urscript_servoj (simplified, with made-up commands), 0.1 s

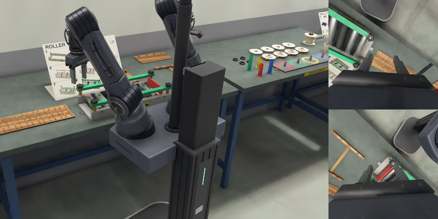R joints -64 43 -117 119 28 68 82, 297 -346 242, 0 1 -100, -59 81 1, 60. L joints 17 13 30 108 -28 68 -137, 394 209 242, 0 0 -100, -30 95 0, 60. Torso joints 580. Base. Camera -981 1002 981, 62 -61 -49, -67 -74 6
right: servoj([-1.1206, 0.7450, -2.0453, 2.0694, 0.4910, 1.1839, 1.4234])
right: rq_move(117)
left: servoj([0.2895, 0.2249, 0.5293, 1.8932, -0.4935, 1.1878, -2.3831])
left: rq_move(117)
set_torso([0.580])
set_base([0.000, 0.000, 0.0000])

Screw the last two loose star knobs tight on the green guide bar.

halt
